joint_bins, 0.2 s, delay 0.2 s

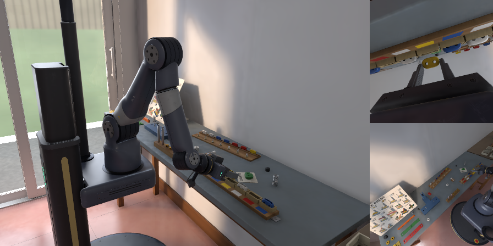R joints 73 43 115 95 57 25, 354 -311 65, 88 0 -47, 0 100 0, 43. Torso joints 413. Base. Camera -295 -988 570, 52 79 -32, 84 -54 2

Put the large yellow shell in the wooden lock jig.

127 128 129 129 128 127 92 128 128 128 128
